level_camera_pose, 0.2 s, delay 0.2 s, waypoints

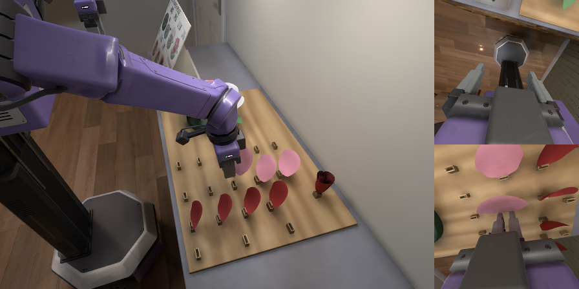R 23 482 390, 12 99 3, 22 0 -98, 13. L -360 299 748, 0 100 0, 30 0 -95, 94. Base. Camera 557, -1 71 71, 100 1 0
R506620348512599503522500402013 L410575437500600500530500405094 B500500500

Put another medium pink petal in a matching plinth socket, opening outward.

R504614361512599500498500400011
